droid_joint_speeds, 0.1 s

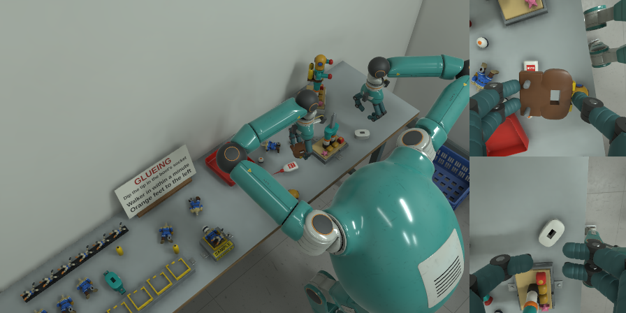R joints 99 114 -55 133 -68 89 47, 358 -345 120, -1 -1 -100, -100 1 1, 29, tips 0 -24 130, 12 23 131, -12 22 130. L joints 131 42 -66 109 -71 98 -100, 386 -16 163, -1 1 -100, -94 33 1, 58, tips 0 36 145, 12 -38 146, -12 -38 146. Torso joints 337. Base. Camera -266 797 1475, 47 -38 -80, -65 -76 -3

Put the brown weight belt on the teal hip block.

[-0.02, -0.01, -0.02, 0.00, -0.02, -0.02, 0.00, 0.77, 0.000, 0.000, 0.000, 0.000, 0.000, 0.000, 0.000, 0.000, 0.000, 0.37, -0.71, -0.06, -1.03, 0.03, 0.14, 0.41, 0.66, 0.000, 0.000, 0.000, 0.000, 0.000, 0.000, 0.000, 0.000, 0.000, 0.006, 0.000, 0.000, 0.00]
